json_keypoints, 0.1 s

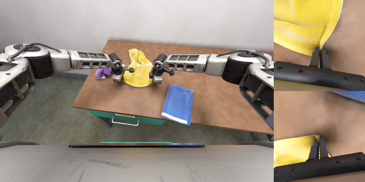R 509 -122 815, 11 1 -99, -99 -7 -11, 5. L 527 107 814, 17 -5 -98, -94 29 -17, 6. Base. Head 0 58. Camera 108 0 1339, 53 0 -85, 0 -100 0
{"right": {"points": [495.1, -123.0, 933.8, 520.9, -120.8, 816.0, 496.7, -122.5, 813.2]}, "left": {"points": [507.0, 112.5, 932.4, 514.7, 110.4, 811.9, 539.3, 102.8, 816.5]}, "base": [0.0, 0.0, 0.000], "head": [-0.001, 1.011]}

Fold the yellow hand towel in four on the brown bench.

{"right": {"points": [495.5, -123.4, 930.8, 519.0, -121.4, 812.7, 499.2, -122.8, 810.5]}, "left": {"points": [507.4, 112.8, 929.6, 514.3, 111.0, 809.1, 539.7, 103.1, 813.6]}, "head": [-0.002, 1.010]}
